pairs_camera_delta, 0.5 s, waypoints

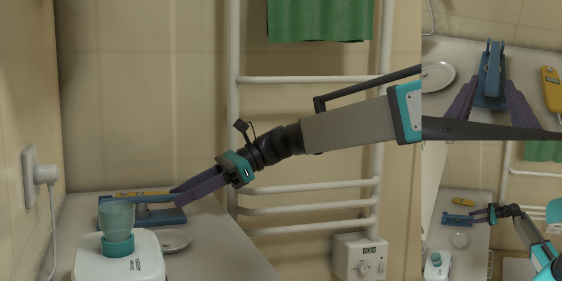R -73 126 909, -88 45 -13, -23 -16 96, 48. Camera 331, 0 -99 -17

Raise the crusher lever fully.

position x=+0 y=-1 z=+0 grip=-27
